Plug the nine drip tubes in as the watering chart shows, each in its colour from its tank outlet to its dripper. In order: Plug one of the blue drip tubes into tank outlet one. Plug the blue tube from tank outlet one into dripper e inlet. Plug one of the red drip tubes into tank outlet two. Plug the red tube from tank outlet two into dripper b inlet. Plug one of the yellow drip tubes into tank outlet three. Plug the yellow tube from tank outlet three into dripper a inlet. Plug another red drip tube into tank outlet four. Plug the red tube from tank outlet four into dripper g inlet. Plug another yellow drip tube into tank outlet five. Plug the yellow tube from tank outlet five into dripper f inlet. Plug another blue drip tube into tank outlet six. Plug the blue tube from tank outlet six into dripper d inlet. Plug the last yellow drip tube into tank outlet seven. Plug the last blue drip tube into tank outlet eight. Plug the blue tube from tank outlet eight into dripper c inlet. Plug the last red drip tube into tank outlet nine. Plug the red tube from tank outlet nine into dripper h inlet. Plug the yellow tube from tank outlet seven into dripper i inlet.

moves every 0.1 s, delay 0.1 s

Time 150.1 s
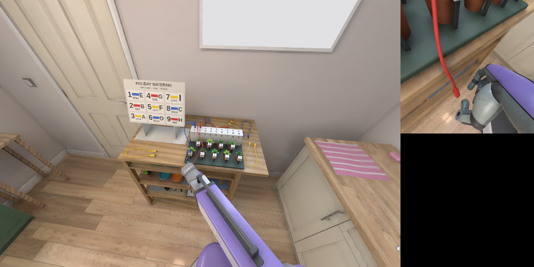C542 R488710368457588517589539523008t518528604i518567605m506536587r492532578l482533571e497649328 E518543

R500500501501500500500
R498500503
R496502508501500500500
R495504512
R495505512
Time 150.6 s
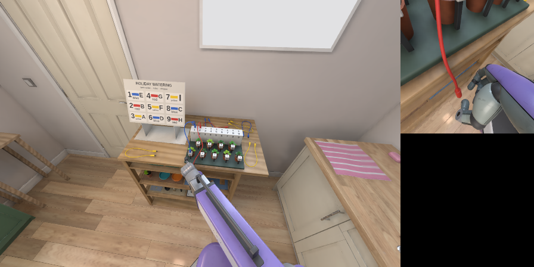C542 R486711370457588518589539524008t518528604i518567605m506536587r492532578l482533571e495650331 E518543

R497503509
R499501505
hold
hold
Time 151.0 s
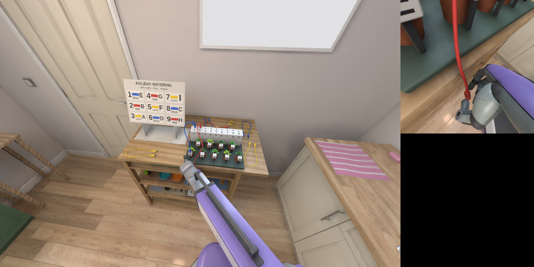C542 R485712374457588518589539523008t518528604i518567605m506536587r492532578l482533571e494651333 E518543

Rt500504500i500496499
Rt500505500i500495499
Ri500495499
Ri501495499
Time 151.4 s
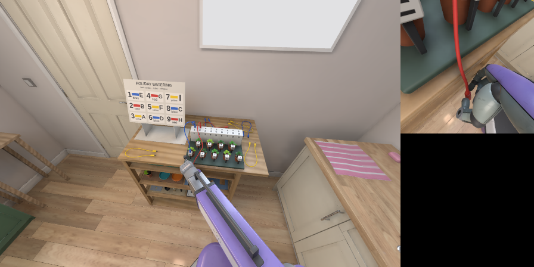C542 R485712374457588519589539524002t518532604i518563605m506536587r492532578l482533571e494651333 E518543

Rt500501500i501495499
Rt500502500i501496499
Ri500498500
Rt500504498i500496498m500500498r500499498l501499499
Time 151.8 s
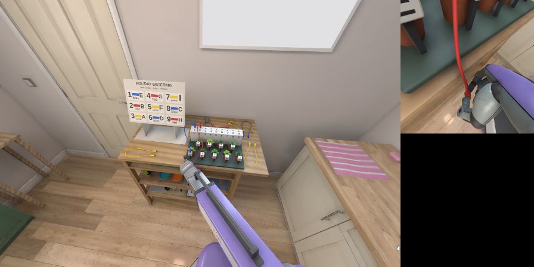C542 R485712374457588519589539523000t518534604i519559604m506536587r492532578l482533571e494651333 E518543

Rt501509494i502491494m500498496r500499496l501499496
Rt502513492i503487491m500498496l502499496
R502493499m500498496r500499496l502499496
R505482499t501513494i502486492m500498496r500499496l502499496
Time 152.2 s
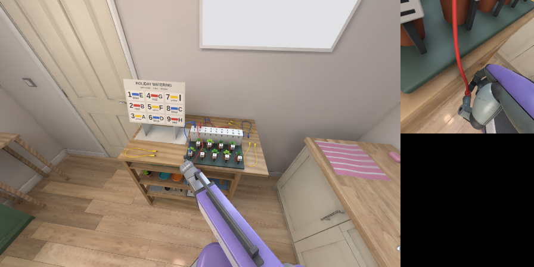C542 R485712374457588518589539523000t518536603i519558603m506534583r492531575l483531567e494651333 E518543

R509469498t501513493m500499496r500499496l501499496
R512460498m500499496r500499496l501499496
R514455498m501499496r500499496l501500496
R514453499i502486490m501499496r500499496
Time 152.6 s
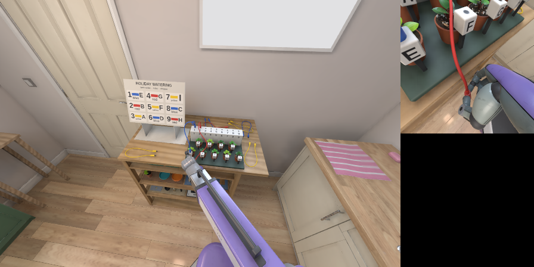C542 R488700373457588518589539523000t518536604i520558604m506533578r492529571l484530561e497643332 E518543

R514451502m500499496r500499496l500500498
R515448506m500499496r500499496l500500498
R516446510501499500500
R518446515503497500500m500500497r500500497l500501499
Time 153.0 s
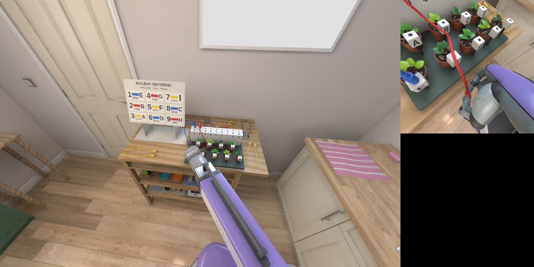C542 R495677375457588518589539524000t518536604i520558604m507531573r492528566l484530558e503623333 E518543

R521455520506494501500
R525469525510490501500
R527482528513487501500m500501498r499501498
R528489529514485500500
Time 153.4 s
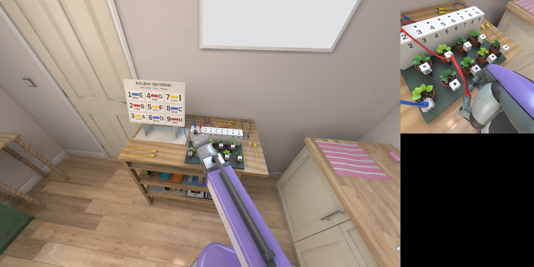C542 R504664384453586522585536539000t518536604i520558604m507532571r492528565l483531557e513614335 E518543

R528490529515485501500
R528491529515485501500
R528491528515485501500
R527492528515485501500
